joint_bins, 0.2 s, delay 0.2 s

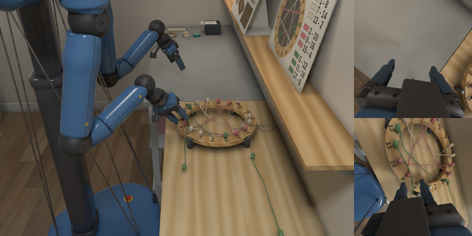R joints -44 -25 134 -17 -75 -34, 346 -45 862, 58 17 -80, 81 -28 52, 36. L joints 34 -10 134 4 -97 -11, 388 404 903, 42 20 -89, 37 -93 -3, 94. Torso joints 651. Base. Camera 215 -1175 1578, 9 84 -53, 99 -12 -2

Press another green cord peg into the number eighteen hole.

128 130 125 102 102 93 97 128 128 128 128 128 128 255 128 128 128 128
